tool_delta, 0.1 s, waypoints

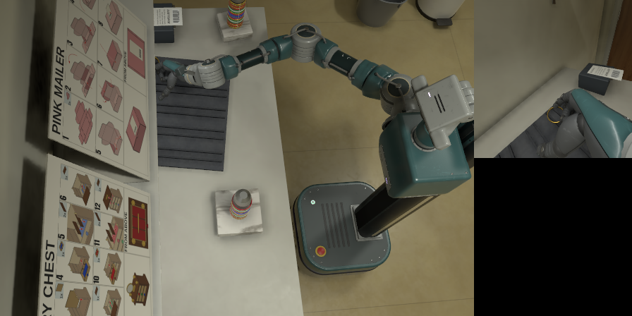R -154 1413 802, -62 72 -31, -44 1 90, 51, tips 15 1 125, 15 92 126, 6 43 74, -10 40 66, -21 39 59. Base. Camera 1514, 7 93 37, 100 -8 0

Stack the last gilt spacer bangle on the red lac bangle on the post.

R494556527494500506499t500500500i500500500m500500499r500500500l500500500 B500499500
